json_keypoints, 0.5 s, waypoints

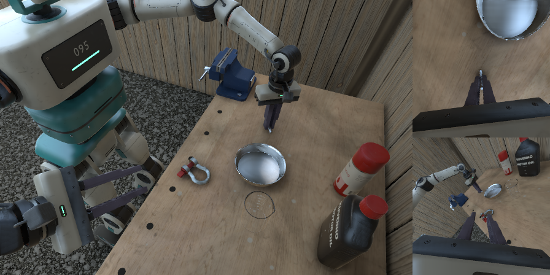R 432 -209 202, 29 84 -46, 54 -54 -64, 34. L 622 245 15, 0 0 -100, -82 -57 0, 9. Camera 677 -383 641, -28 59 -76, 91 42 -1
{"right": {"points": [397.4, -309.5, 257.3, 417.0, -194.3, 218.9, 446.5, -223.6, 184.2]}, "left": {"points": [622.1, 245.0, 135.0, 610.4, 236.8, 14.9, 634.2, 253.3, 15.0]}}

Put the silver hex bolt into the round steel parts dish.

{"right": {"points": [396.7, -309.3, 256.8, 416.4, -194.1, 218.4, 445.8, -223.4, 183.7]}, "left": {"points": [624.2, 240.4, 155.0, 616.1, 234.7, 34.9, 632.7, 246.3, 35.0]}}
